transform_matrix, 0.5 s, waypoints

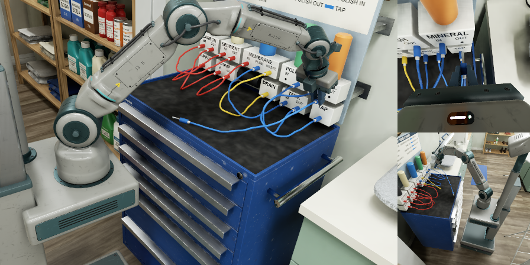R 719 -258 134, 50 6 -87, 12 -99 0, 14. Base. Camera -207 -839 588, 54 67 -51, 81 -58 8
matrix: 0.861 0.119 0.495 0.719 0.101 -0.993 0.064 -0.258 0.499 -0.005 -0.866 0.134; gripper: 0.014
base: 0.000 0.000 0.000

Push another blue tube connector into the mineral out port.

matrix: 0.862 0.115 0.494 0.750 0.097 -0.993 0.061 -0.254 0.498 -0.005 -0.867 0.128; gripper: 0.000
base: 0.000 0.000 0.001
